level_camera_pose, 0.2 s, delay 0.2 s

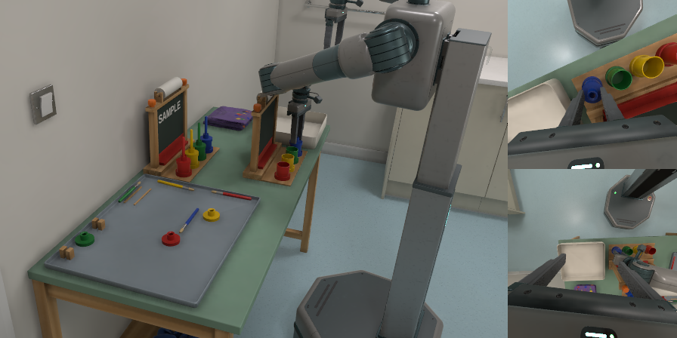R 351 481 2059, 0 100 0, -46 0 -89, 128. L 226 832 1922, 0 100 0, -53 0 -85, 39. Base. Camera 1671, 3 46 89, 100 -6 0
R588620765500600500454500411128 L556708731500600500447500415039 B500500500

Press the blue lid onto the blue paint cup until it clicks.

R588620765500600501454500411128 L556700729501600499448500415040
